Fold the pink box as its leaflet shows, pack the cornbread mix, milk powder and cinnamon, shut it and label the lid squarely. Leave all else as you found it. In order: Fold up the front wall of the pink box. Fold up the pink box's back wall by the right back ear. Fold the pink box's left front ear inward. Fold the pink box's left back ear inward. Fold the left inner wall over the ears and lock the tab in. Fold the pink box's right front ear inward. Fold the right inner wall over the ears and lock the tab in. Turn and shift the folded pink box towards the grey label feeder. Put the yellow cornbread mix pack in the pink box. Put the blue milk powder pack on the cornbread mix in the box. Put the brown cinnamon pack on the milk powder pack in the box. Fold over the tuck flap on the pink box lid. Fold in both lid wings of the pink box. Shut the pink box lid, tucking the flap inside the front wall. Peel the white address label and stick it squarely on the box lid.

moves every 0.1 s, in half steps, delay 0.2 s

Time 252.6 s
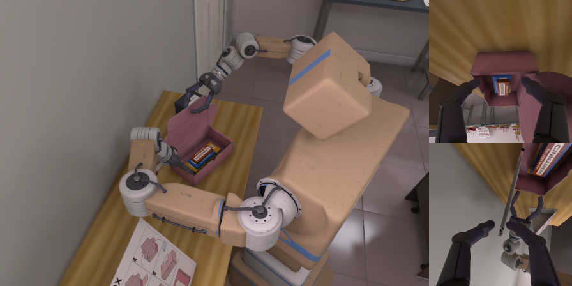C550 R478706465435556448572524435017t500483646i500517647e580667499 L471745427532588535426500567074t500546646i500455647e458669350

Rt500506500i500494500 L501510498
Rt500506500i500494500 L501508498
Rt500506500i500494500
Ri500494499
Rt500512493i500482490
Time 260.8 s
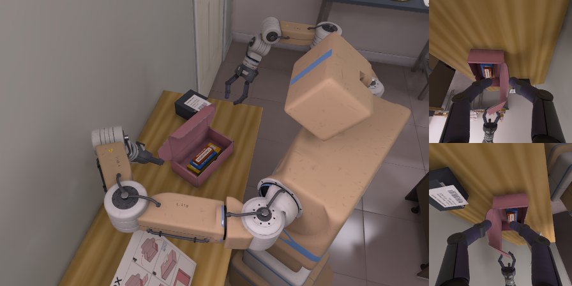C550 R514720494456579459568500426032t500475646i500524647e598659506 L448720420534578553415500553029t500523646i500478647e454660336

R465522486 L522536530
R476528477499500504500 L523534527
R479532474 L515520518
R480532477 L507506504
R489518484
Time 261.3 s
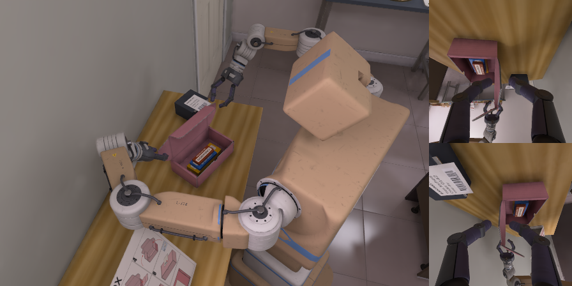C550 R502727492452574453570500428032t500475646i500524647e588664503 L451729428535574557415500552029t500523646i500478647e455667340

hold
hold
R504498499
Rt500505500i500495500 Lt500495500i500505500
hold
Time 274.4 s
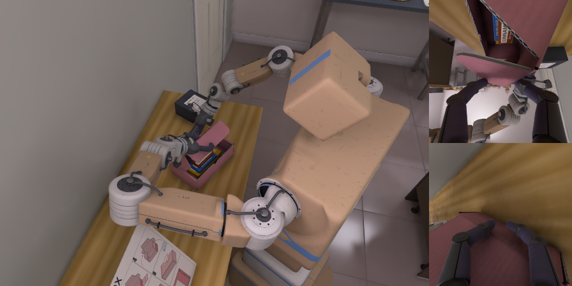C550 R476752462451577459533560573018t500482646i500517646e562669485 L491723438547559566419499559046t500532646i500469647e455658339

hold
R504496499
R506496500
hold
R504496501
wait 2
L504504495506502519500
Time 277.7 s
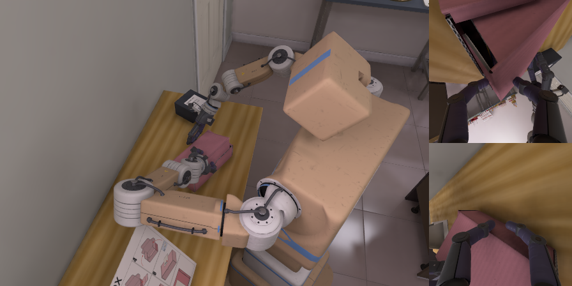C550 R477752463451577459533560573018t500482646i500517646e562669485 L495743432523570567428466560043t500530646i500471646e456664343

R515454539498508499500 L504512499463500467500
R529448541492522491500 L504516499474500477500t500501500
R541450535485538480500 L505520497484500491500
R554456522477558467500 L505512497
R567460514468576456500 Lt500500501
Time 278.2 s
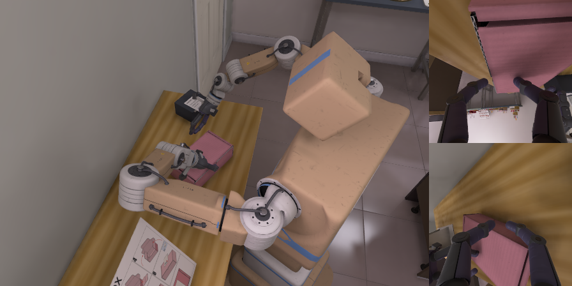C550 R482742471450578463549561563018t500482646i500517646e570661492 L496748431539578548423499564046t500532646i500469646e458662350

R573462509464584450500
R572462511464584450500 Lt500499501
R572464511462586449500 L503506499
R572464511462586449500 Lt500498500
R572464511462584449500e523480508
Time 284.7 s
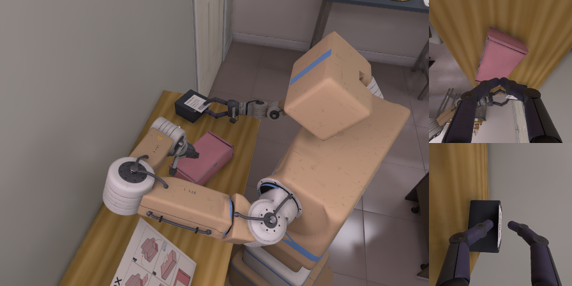C550 R492749510401506511494400505025t500479646i500520646e604709491 L478719418512588546403500525000t500505646i500492646e459638335

Rt500506500i500495500 Li500503499
Rt500505500i500495500
Rt500505500i500495500
Rt500506500i500495500
Rt500505500i500495500
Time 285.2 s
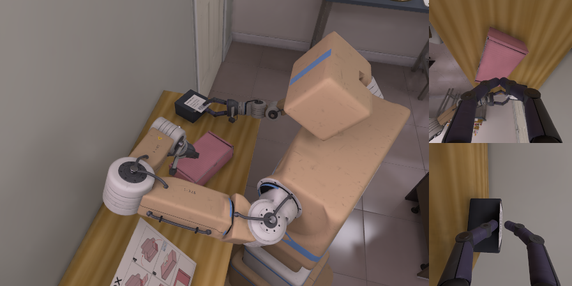C550 R491749511401506511494400505008t500488646i500513647e603709491 L478719418512588546403500525000t500505646i500492646e459638335

Rt500505500i500495500
Ri500495500
Rt500501500i500497500
Rt500512494i500482491
Rt500524485i500467477
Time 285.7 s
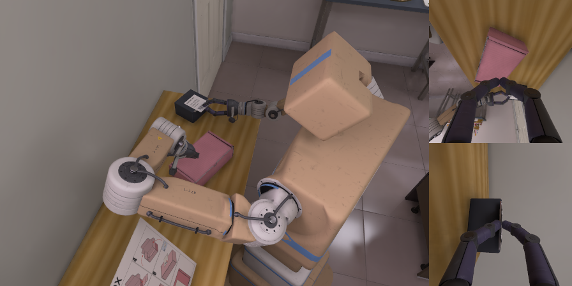C550 R491749511401506511494400505000t500493647i500509647e603709491 L478719418512588546403500525000t500505646i500492646e459638335

Rt500532477i500457465
R501494498i500458466 L502498501
R503484499t500530479 L502498507500498500500
R503472497e503480516 L502496513500496500500
R503466497 L501496515
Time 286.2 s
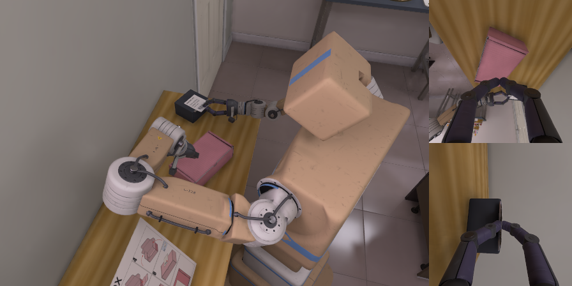C550 R491748511401506511494400505000t500496645i500506645e603708491 L478719419512588546403500525000t500505646i500492646e459638336

R504462499 L501498515502496501500
R507454498 L501498517
R510444495 L501496517503496499500
R513448481 L501498515503494499500
R515458461501500498500 L499498515
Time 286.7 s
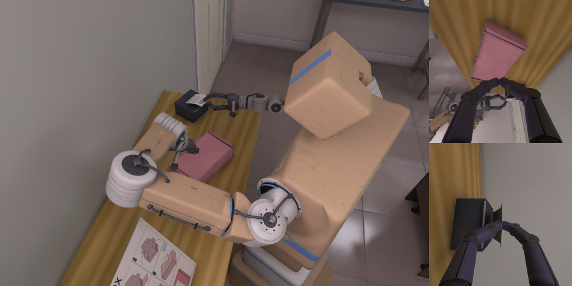C550 R492737510401506512494400505000t500496645i500506645e608701497 L478719424510588547402500521000t500505646i500492646e459638340

R513474435499500497500 L499496515502496501500
R511490411496500494500e503502499 L501496515502496501500
R510498400496502494500e494512492 L499498515502496501500
R510498400497502495500e490522486 L499498515502496501500
R511500398495502496500e485530480 L501498515500496500500
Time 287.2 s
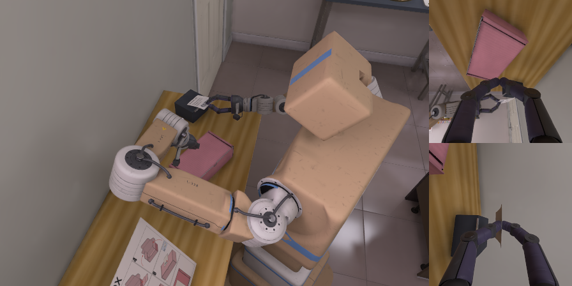C550 R495732492401511513490401507000t500496645i500506646e612700499 L478719429508587548401500517000t500505646i500492646e460639344

R511500398495502496500 L501498517500494500500
R511498398496500494500 L501498515502494501500
R511498398496500494500 L500498513
R508498399497502495500 L500496506
R508500399497502495500
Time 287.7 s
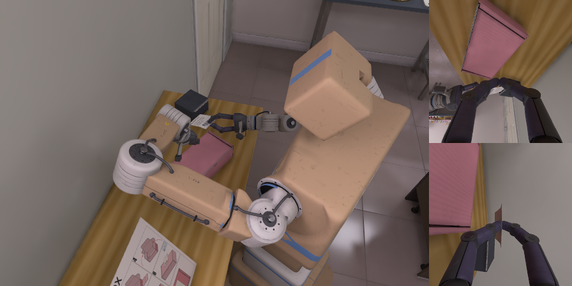C550 R498733465402516513485402512000t500496645i500506646e607710491 L477719433506587549401500513000t500505646i500492646e461639348

R511500398495502496500e466554432
R511500403495502496500e467550428 L503498499
R507498441
hold
R503496499500500500500
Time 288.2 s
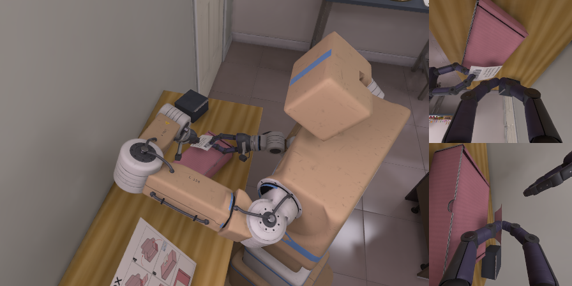C550 R500733441403521514481403516000t500496645i500506646e600723474 L477719434506587549401500513000t500505646i500492646e461639348

hold
hold
hold
hold
R503506499 L506510508503504499500
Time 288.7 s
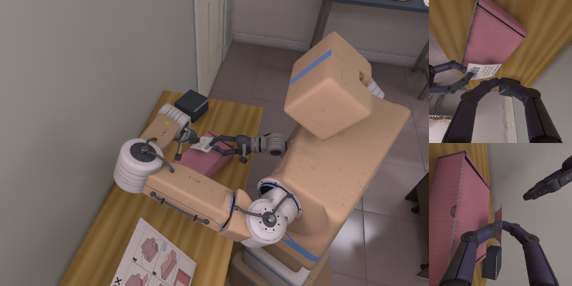C550 R500733441403521514481403516000t500496645i500506645e600723474 L477719434506587549401500513000t500505646i500492646e461639348

R503514499500502500500 L508522520505508497500
R500516500 L509526524507510498500
R500516500500502500500 L511526523506510500500e500522519
R503516497499502497500 L511526523506510500500
R505516497496502494500 L511524523506510500500
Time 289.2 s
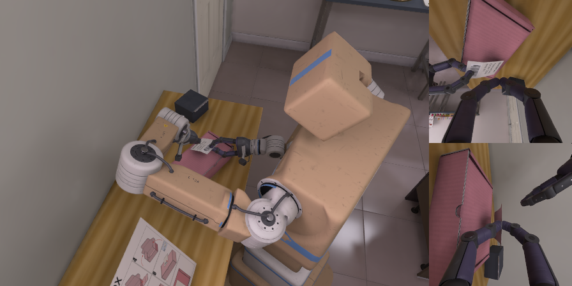C550 R500737441403521515481403516000t500496645i500506645e600724473 L479725439511585552402501520000t500505646i500492646e461644352

R505516497490500491500 L511526523505510497500
R503514497488500485500 L511526523507510498500
R503508499485500482500 L511526523506510500500t500498499
R501504498482500479500 L511526523506510500500
R500504500480500477500 L511526525507510498500
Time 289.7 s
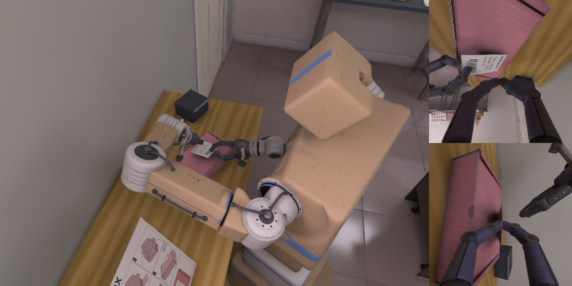C550 R500742440406532514471407525000t500496645i500506645e600723474 L482733445517582555404500529000t500505646i500492646e461651357

R500502500480500477500 L510524522507510498500
R500500500480498477500 L510526516504508499500
R499498497482498477500 L507526511502506501500
R498498499484498480500e500490513 L504524506
R500498500484500480500 L502522501
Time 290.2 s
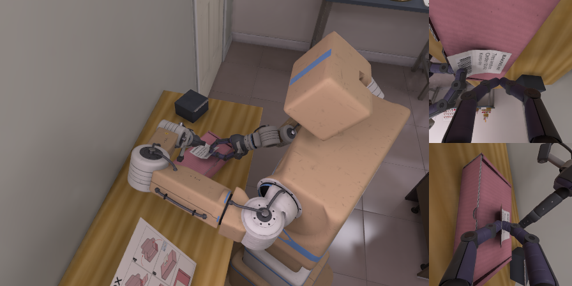C550 R499743441415553506453421540000t500496645i500506646e599717481 L484741451523579557407500537000t500505646i500492646e462659361

R504502501487500483500 L501520496
R506504502 L501516496
L503514499
L503514499
L501510498
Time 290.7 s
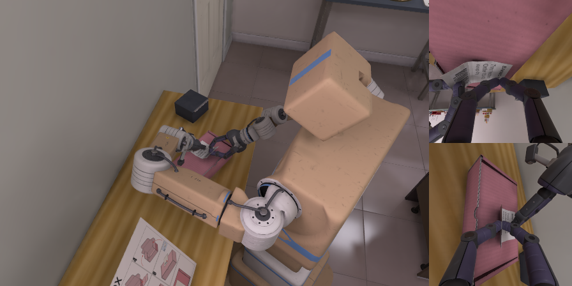C550 R499744442422562501445430547000t500496645i500506645e599719479 L484746451523579557407500537000t500505646i500492646e463663362

L501506496500500500500t500494497i500511495
Lt500482489i500528483
Lt500472480i500541468
Lt500471480i500542467
Rt500515491i500476486
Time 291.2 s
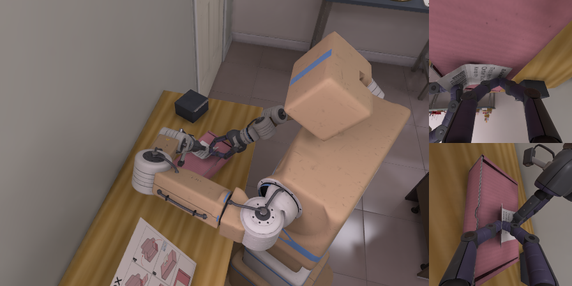C550 R500744441422562501445431547000t500496645i500506645e599719479 L484747452523579558407500537000t500503644i500493645e463664362

Rt500499500i500499500
Rt500498500i500502500 Lt500472481
Rt500496500i500504500 Lt500471481i500542468
Rt500489500i500511500
Rt500486500i500512500
Rt500486501i500508501
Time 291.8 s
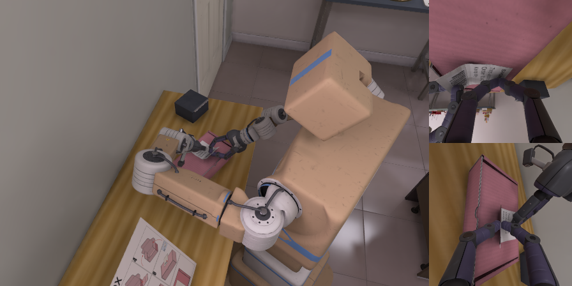C550 R500744441422562501445431547000t500493645i500509646e599719479 L484747451523579558407500537000t500502644i500493645e463664362

Rt500490501
Rt500493501 Li500543467
hold
Rt500498501
Rt500499501
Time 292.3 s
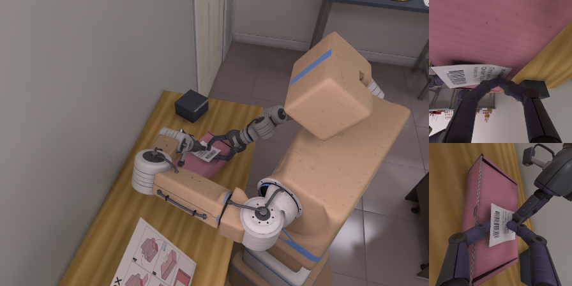C550 R499744442422562501445430547024t500478646i500518647e598719479 L484747451523579557407500537000t500502644i500493645e463664362

Rt500500501
Rt500501500
Rt500501500
Rt500501500
Rt500502500
hold
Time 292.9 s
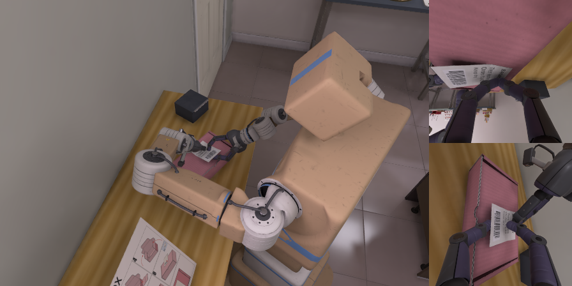C550 R500744441422562500445431546023t500479646i500518647e598719479 L484747451523579557407500537000t500502644i500493645e463664362

R501498496t500502500
R506498496
R509498492
R509498490
R512498489
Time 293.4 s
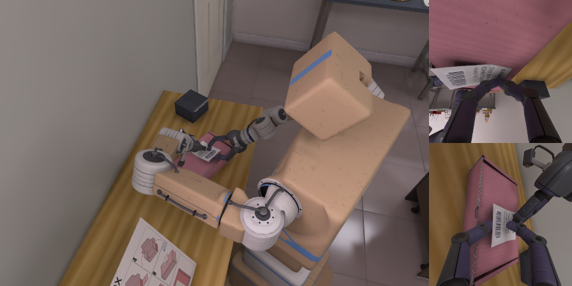C550 R500744441422562501445431547020t500482646i500518647e599719479 L484747451523579557407500537000t500502644i500493645e463664362

R513498487
R512498489
hold
hold
hold
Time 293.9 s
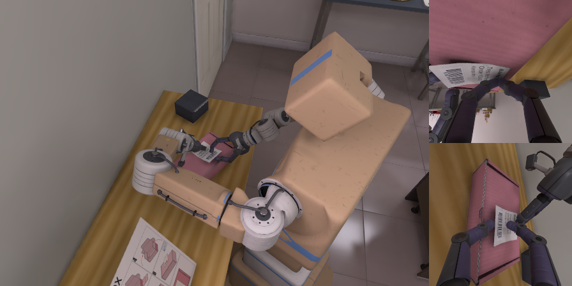C550 R502744439422562500445431547020t500481646i500518647e600720479 L485747451523579557407500537000t500502644i500492646e463664362

hold
hold
R500498500
hold
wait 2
R504492489504500506500 Lt500475483i500540471
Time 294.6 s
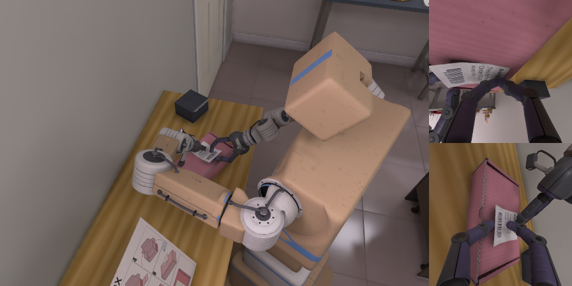C550 R502744439422562501445431547020t500481646i500518647e600720479 L485747451523579557407500537000t500502644i500492646e463664362

R510488482507500511500 Lt500490493i500523487
R517486480509500511500 Lt500508500i500501498
R528488497509498511500 L501502498t500514502i500492501
R547482530509494518500e524460548 L501496496i500491501
R565472557507488523500e577456559 L504488495500502500500t500510503i500490502
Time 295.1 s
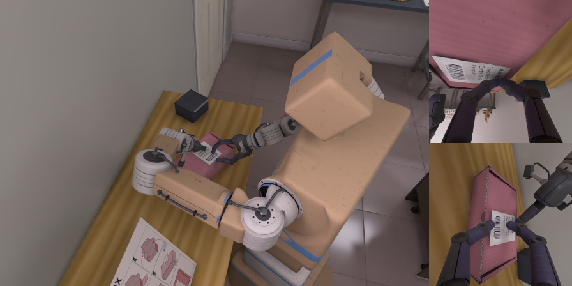C550 R505742436417556503450424541020t500481646i500518647e597714485 L485747451523579557407500537000t500507643i500492645e463664362

R574464571506484527500e617440566 L506484496t500508502
R577462574506480527500e634416561 L511482493t500503501i500498501
R579460574504480527500e637402545 L517488487t500501500
R570466563503482524500e614412525 L521496480t500499500
R540482532502488513500e563450508 L523498476i500501500e497494495
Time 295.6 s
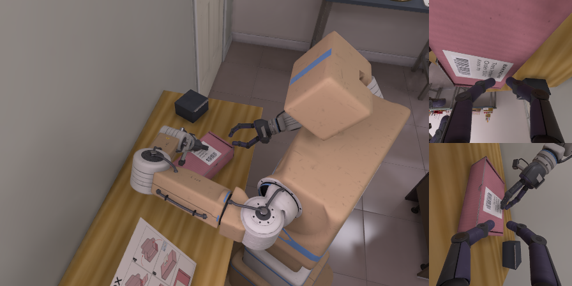C550 R524732455407536493464412530020t500481646i500518647e627695500 L487745450523579557408500538018t500518646i500483647e462662361

R512492508 L523498476
L522498478
L525500477
L524500478
L519502481
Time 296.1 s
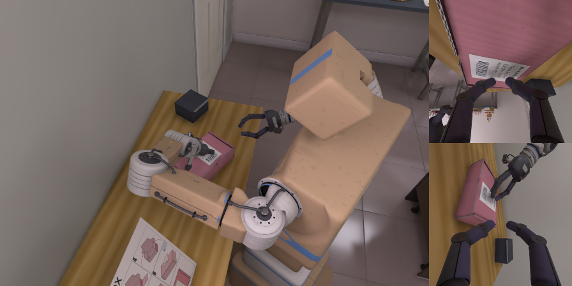C550 R529730459405530488467409527020t500481646i500518647e635688501 L493745444524579557408500538016t500517646i500484647e461661358

L510508489
L504512495
L501514498
L501512498
hold
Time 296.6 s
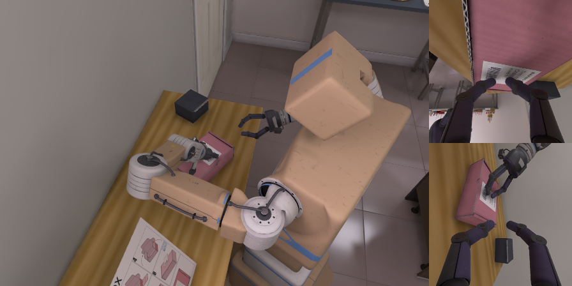C550 R529730460405530488467409527020t500481646i500518647e635688501 L495747442524579557408500538016t500516646i500484647e461663358

hold
Rt500492500i500508500 L499480496t500510501i500492500
Rt500483500i500517500 L498452493t500524500i500481500
Rt500484500 L491434489497502501500t500521500
L483430475492504504500t500512499e499438483
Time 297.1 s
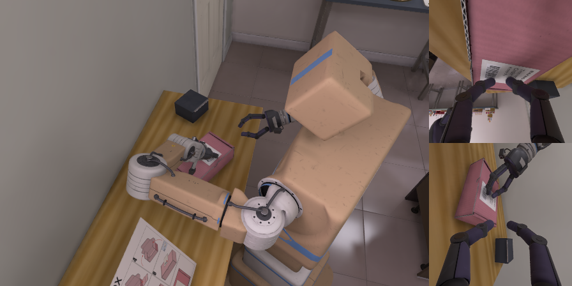C550 R529730460405530488467410527033t500474646i500524647e635688501 L495743442523579557408500538031t500525647i500478647e460660356

R501498496 L469428454487506506500t500502500e501424471
L458428436483508507500t500499500
L454428428480510508500
L452426427478512510500t500499500
L451424427478512510500
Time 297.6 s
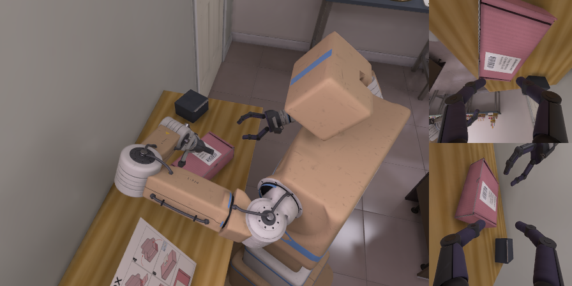C550 R529730459405530488468409527054t500464646i500535647e636688501 L486724429521586546410499544055t500537646i500465647e460641346

L456430431480510508500
L475456456488506504500
L490484484493504502500
hold
hold
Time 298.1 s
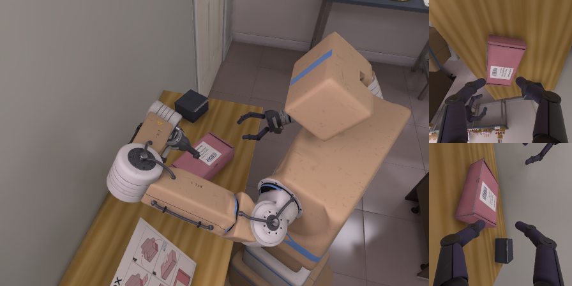C550 R529730459405530488467409527054t500464646i500535647e635688501 L477711416519593533414500550054t500536646i500465647e463630338

hold
hold
hold
hold
hold
